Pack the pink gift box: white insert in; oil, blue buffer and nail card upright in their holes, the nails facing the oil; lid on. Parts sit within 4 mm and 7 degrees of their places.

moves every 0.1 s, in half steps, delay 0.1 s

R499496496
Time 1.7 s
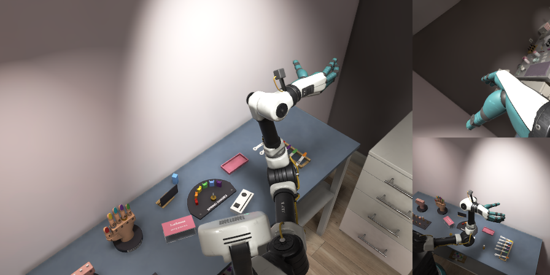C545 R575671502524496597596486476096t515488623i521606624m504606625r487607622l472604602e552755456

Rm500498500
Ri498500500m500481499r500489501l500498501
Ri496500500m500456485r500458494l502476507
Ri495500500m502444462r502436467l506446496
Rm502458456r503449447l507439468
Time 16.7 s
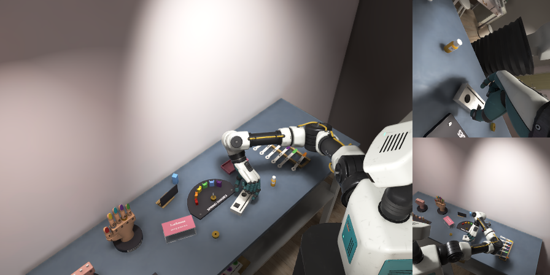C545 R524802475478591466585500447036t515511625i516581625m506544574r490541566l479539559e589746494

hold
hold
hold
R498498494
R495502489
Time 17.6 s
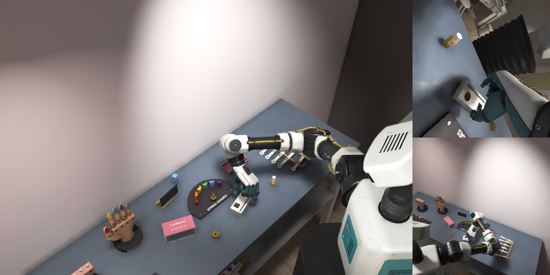C545 R522805472478591465585500447041t515508625i516585625m506544575r490540567l478539560e588750492

R499522496
R502514499i500495500
Rt500503500i500495500
Rt500503500i500495500
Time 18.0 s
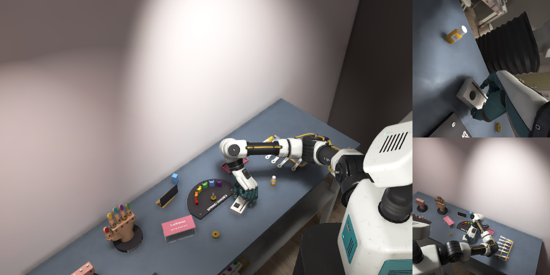C545 R522809472478591465585500447034t515513625i516580625m506544575r490540567l478539560e587755488

R501498497t500503500i500495500
Rt500504500i499495500
Rt500499500i499500500
Rt500505499i500495499m500500499r500500499l500500499
Rt501511498i501490498m500500497r500500497l501500497
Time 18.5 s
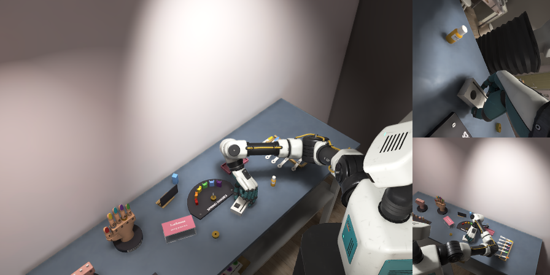C545 R522809471478591466585500447030t515515625i515576626m506544575r490540567l478539560e587756488

Rt501515498i502486498
Rm500500497r500500497l501501497
R502492499t501515498i502485497m500500497r500500497l501501497
R502484499m500500497r500500497
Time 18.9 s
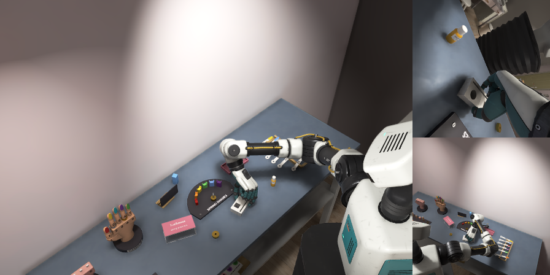C545 R522809471478591465585500447028t515516624i516575625m506544571r490540563l479540556e587755488

R502468499i501485497m500500497r500500497l500500498
R501448497m500500497r500500497l500500498
R501436497
R501432497m500500497r500501497l500501498
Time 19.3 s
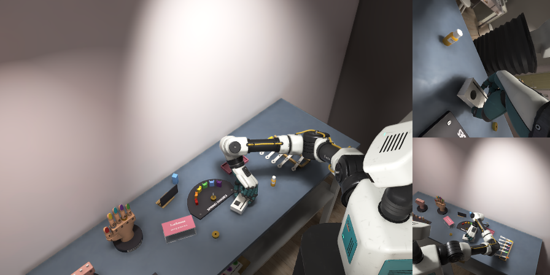C545 R522804472478591466585500447028t515516624i515574625m506544568r490540560l479540554e588751491

R502440499
R502456499m500500497
R502474499
Rt500515498m500501498r500501499l500501499
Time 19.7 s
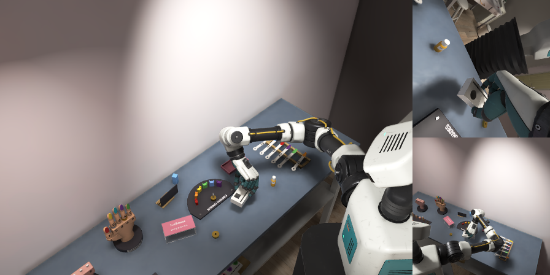C545 R522793472478591466585500447028t515516624i515574625m506544565r490541557l479541552e588741496

hold
hold
Rr499501499 B500500499
B502502491
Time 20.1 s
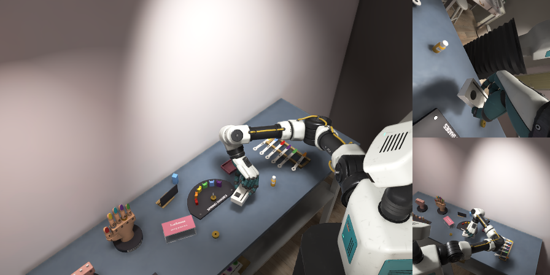C545 R522792472478591466585500447029t515516624i515574625m506545563r490542557l478542551e588740497

B504504476
B507507459
B510510446
B511511437
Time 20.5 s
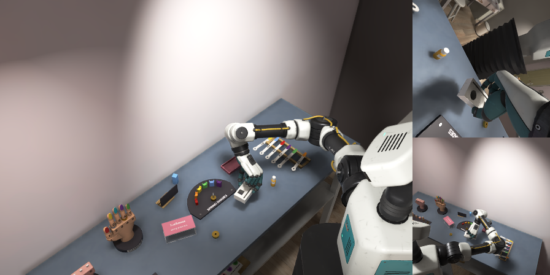C545 R527792475476591467581500441029t514516624i515574625m506545563r490542556l478542551e595740496

B512512433
B512512434
B511510441
B508508452
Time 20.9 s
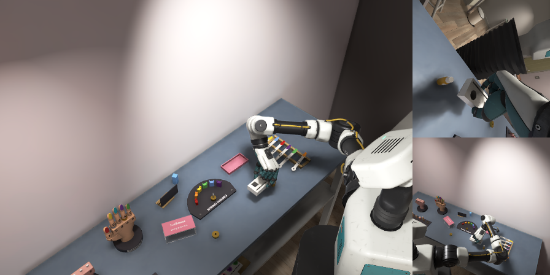C545 R543792483470591472568500427029t515516624i515574625m506545563r490542556l478542551e613740490

B506506466
B503503483
hold
hold
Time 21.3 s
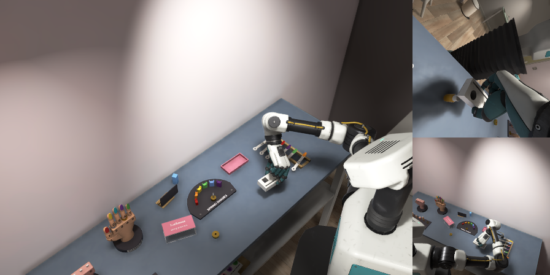C545 R552792486467591476559500420028t515516624i515574625m506545563r490542556l478542551e622740486

hold
hold
R496496498500502500500
R494496502500508500500
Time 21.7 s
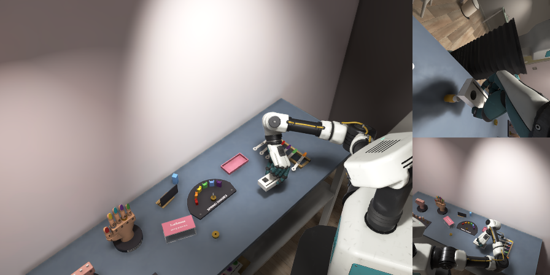C545 R552792486467591476560500420028t515516624i515574625m506545563r490542556l478542551e622740486

R489498505500514500500
R484498509502520499500
R476496511503528501500
R471496515503534501500
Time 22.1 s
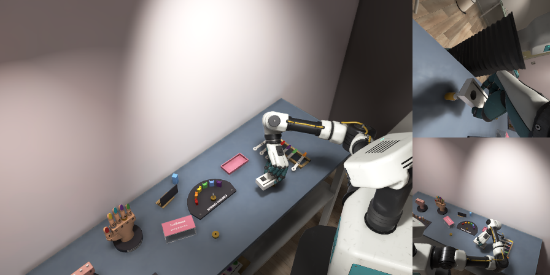C545 R550792487465591479553500415028t515516624i515574625m506545563r490542556l478542551e622740486

R468496520501540502500
R465496519501542502500
R465496519503542501500
R464496518502542499500
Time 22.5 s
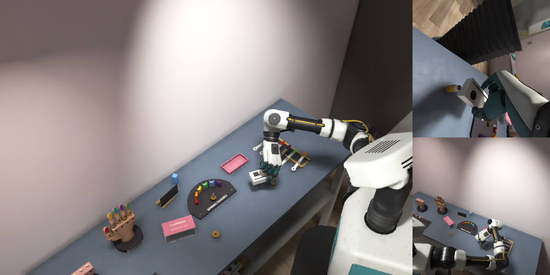C545 R543792492461591489529501404028t514516624i515574625m506545563r490542556l478542551e622738486

R465496519502542499500
R464496518503542501500
R466496518503542501500
R466496518503540501500
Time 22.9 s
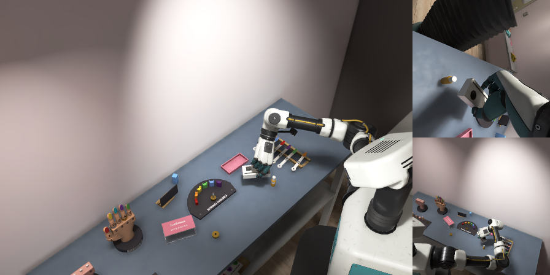C545 R536792496461592502501502400029t514516624i515574625m506545563r490542556l478542551e622738486

R466496518501540502500
R466496518501542502500
R468498517502542499500
R470498516502542499500
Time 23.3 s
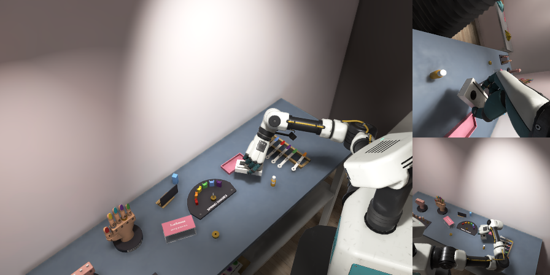C545 R529792501463592514473503404029t514516624i515574625m506545563r490542556l478542551e623739486

R470496516502542499500
R472496516502542499500
R475496517502540499500
R475496517502540499500
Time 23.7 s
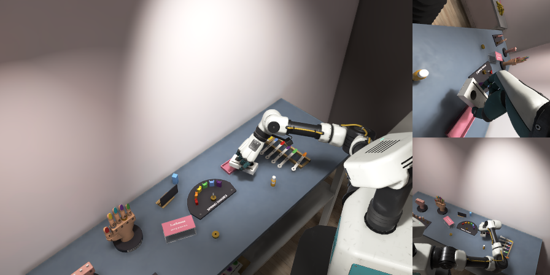C545 R523792506471592525443504418028t514516624i515574625m506545563r490542556l478542551e622744484

R477496516502542499500
R477496516502542499500
R480496516502542499500
R481496515502542499500
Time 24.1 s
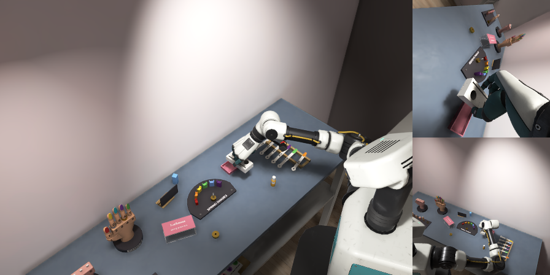C545 R520792509479592532425506434028t514516624i515574625m506545563r490542556l478542551e619750482

R484496516502542499500
R487496516502542499500
R489498515502542499500
R490498514502542499500
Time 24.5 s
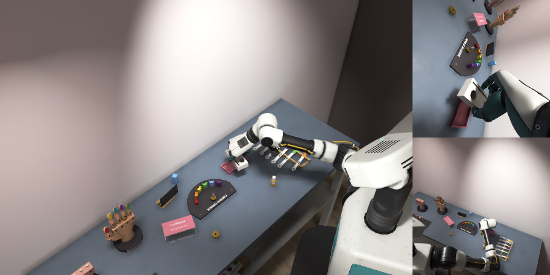C545 R517792513490592537409506458028t514516624i515574625m506545563r490542556l478542551e614758477

R493496515500542500500
R497496514500542500500
R502496513501540497500
R503496512501542497500
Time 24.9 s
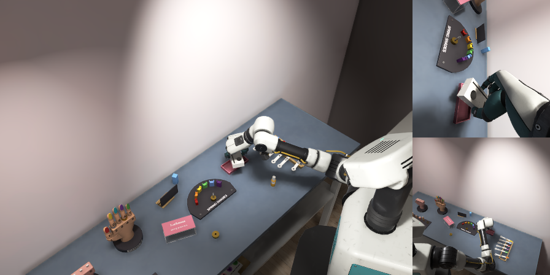C545 R516792517501593538401507486028t514516624i515574625m506545563r490542556l478542551e608765472

R503496515501542497500
R503498515499542498500
R503498515500540500500
R503500515502542499500
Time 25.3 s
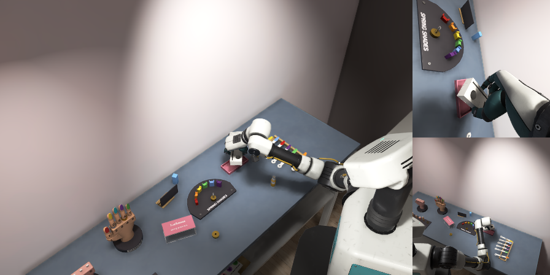C545 R517792520513593535401508515028t514516624i515574625m506545563r490542556l478542551e601770467

R502500513501542497500
R502502513499540498500
R500506514499540498500
R499510516500540500500
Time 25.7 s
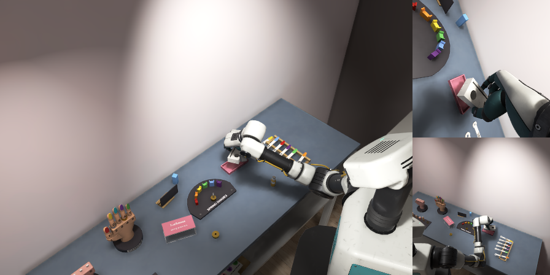C545 R518793523523593529410509542028t514516624i515574625m506545563r490542556l478542551e592773463

R497512517500540500500
R494514516502538499500
R495514513501534497500
R494514509499526498500
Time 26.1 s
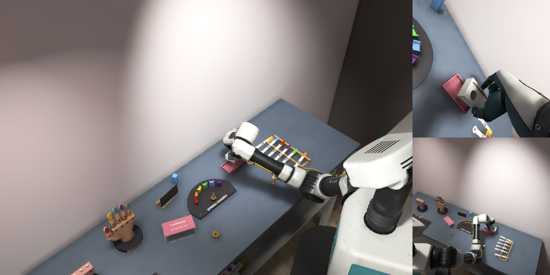C545 R517796526530593521424510564028t514516624i515574625m506545563r490542556l478542551e583774459

R496510508500518500500
R498506504500510500500
hold
R499496498501502502500
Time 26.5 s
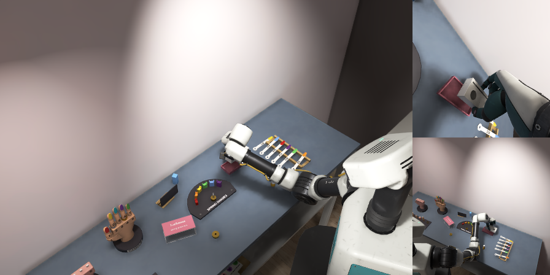C545 R516799528534593516434511575028t514516624i515574625m506545563r490542556l478542551e578773458

hold
hold
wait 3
R503496498
hold
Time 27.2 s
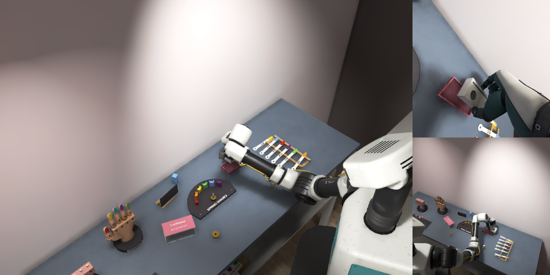C545 R516799528533593516435510575028t514516624i515574625m506545563r490542556l478542551e578773457

hold
hold
R501496494
R499498491
R499502488
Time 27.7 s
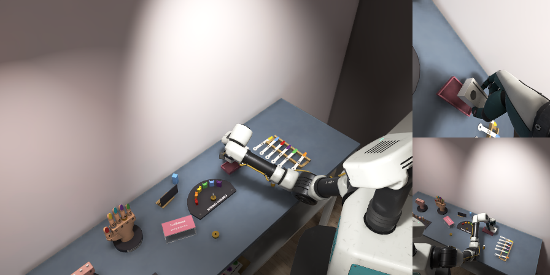C545 R516799528533593516435510575028t514516624i515574625m506545563r490542556l478542551e578773457

R498502487
R498502487
R498502487499500498500
R498504487
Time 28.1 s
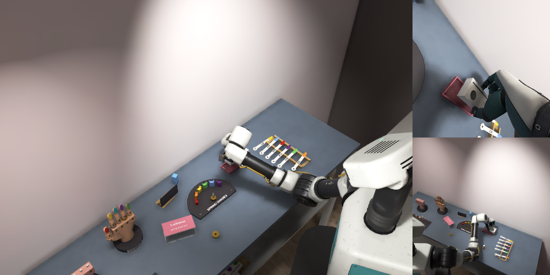C545 R516800526533593516435510575028t514516624i515574625m506545563r490542556l478542551e578774456

R497504488
R497502488
R498502487
R498502487
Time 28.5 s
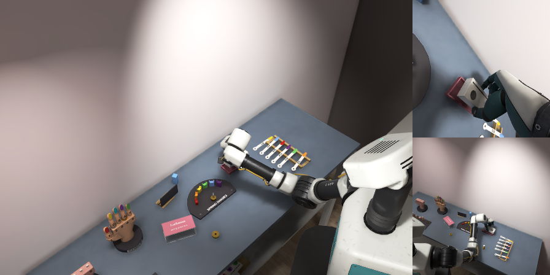C545 R515802524534593515435511575028t514516624i515574625m506545563r490542556l478542551e577775454

R499502488
R499502491
R501504494
R501504497
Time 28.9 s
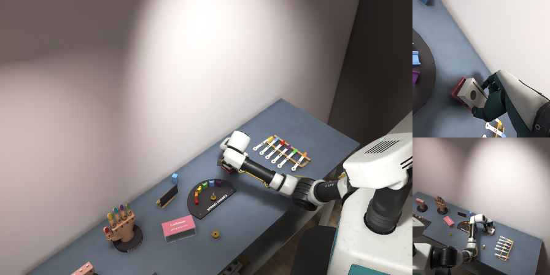C545 R514803522534593515435511575028t514516624i515574625m506545563r490542556l478542551e577776453

R501504497
R500502500
R500502500
R502498503501500502500
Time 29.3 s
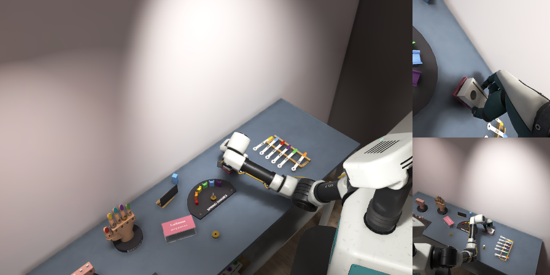C545 R514805522534593515435511575028t514516624i515574625m506545563r490542556l478542551e577776452

R503498505
R503500505507498503500
R502502499511498502500
R503506493514500503500
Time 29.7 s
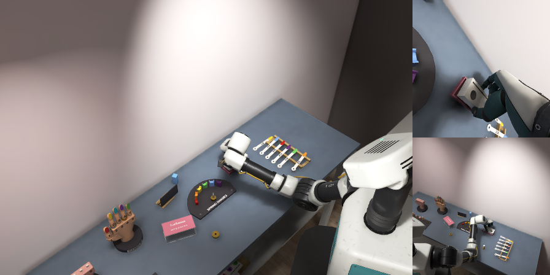C545 R515805524533593517435510575028t514516624i515574625m506545563r490542556l478542551e578776453

R502506492515500504500
R503508493512500504500
R501508494
R502506496
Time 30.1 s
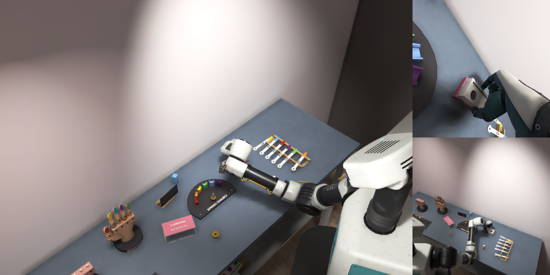C545 R515807523531592525434501575028t514516624i515574625m506545563r490542556l478542551e580779449

hold
R501498497
hold
hold
R502494496500508500500
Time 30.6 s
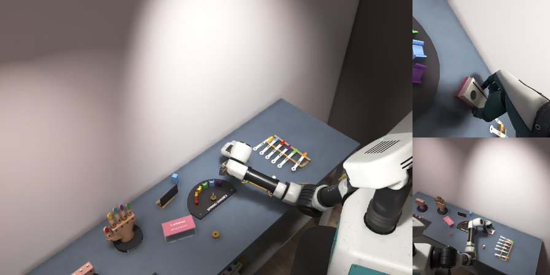C545 R515808523531591526434501575029t514516624i515574625m506545563r490542556l478542551e581780448

R503494493500516500500
R504494488500526500500
R504496485500534500500
R506496484500540500500
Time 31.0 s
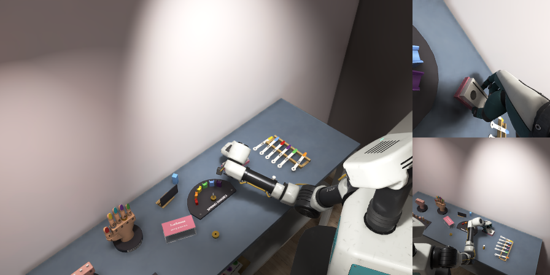C545 R515808522533592523442501581028t514516624i515574625m506545563r490542556l478542551e578779447

R504496485500540500500
R505496487502536499500
R504496488502530499500
R503496491500518500500
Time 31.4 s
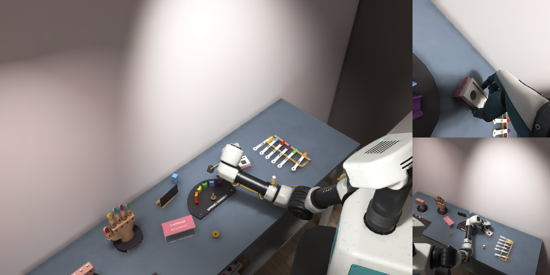C545 R516808519538592514465501594029t514516624i515574625m506545563r490542556l478542551e572778445

R502496496
hold
hold
hold
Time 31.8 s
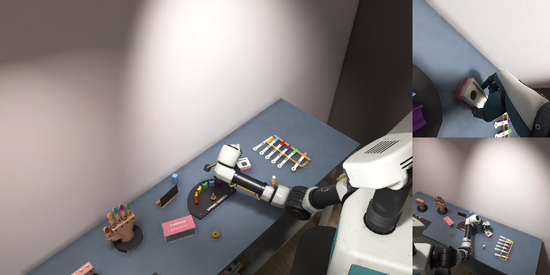C545 R517808518539592510473501596029t514516624i515574625m506545563r490542556l478542551e570777445

Rt501508499i501493499
R503494498t499500500i500499500
Rt500498500i500502500
R502494499t500496500i500504500
Rt501493500i500508500m500499503r500499502l500499501
Rt501494500i500508500m500499506r501497503l500500503
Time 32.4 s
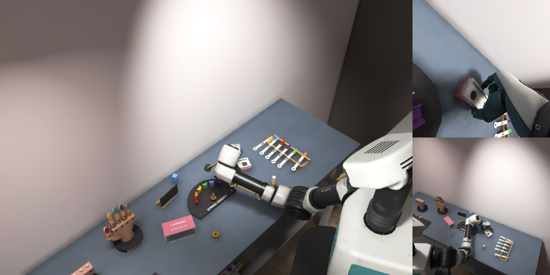C545 R517808518539592510472501596032t514513624i515577625m506545563r490542556l478542551e570777445

Rt501498500i500505500r500499506l500499504
Rm500500506r500499504l501498506
Rm500500506r500500503
R501490497r500500502l500499502
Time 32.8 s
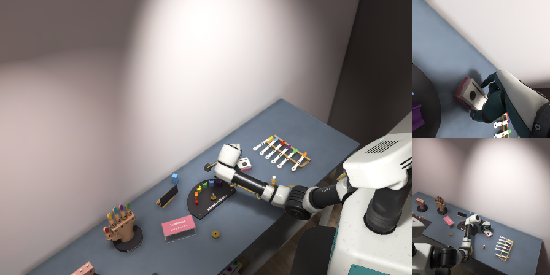C545 R517808518539592510472501596040t515509624i515584625m506544569r490540561l478541555e570777445

R502484496m500500503r500500502l500500502
R504470495501502502500t500512500i500488500r500500504
R508454494498504504500r500500503
R518444490497510509500t500511500i500490500
